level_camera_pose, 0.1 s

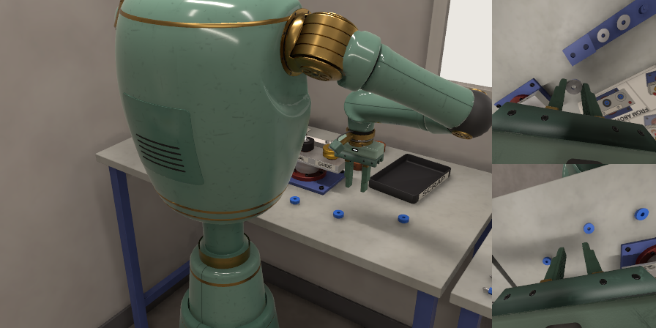R 260 687 1203, 0 100 0, -79 0 61, 32. L -42 666 1566, 0 100 1, -13 -1 99, 28. Base. Camera 798, -1 46 89, 100 3 0
R565672551500600500421500561032 L490666641500600501487499599028 B500500500

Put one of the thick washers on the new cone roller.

L500661635500600500487500599000
